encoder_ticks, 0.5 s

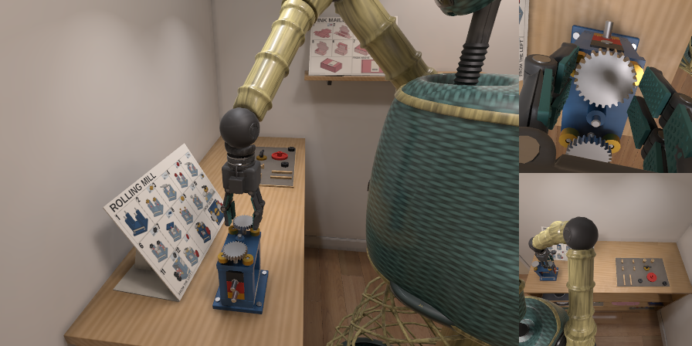R joints 142 -11 61 112 140 46 157, 431 278 198, 0 0 -100, -94 -35 0, 58. Torso joints 656. Base. Camera 43 771 624, 51 -74 -44, -83 -56 -1
3665,1919,2744,3322,3646,2574,3837,58,656,0,0,2048

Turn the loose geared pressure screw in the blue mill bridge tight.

3525,1985,2843,3321,3460,2703,3267,58,656,0,0,2048
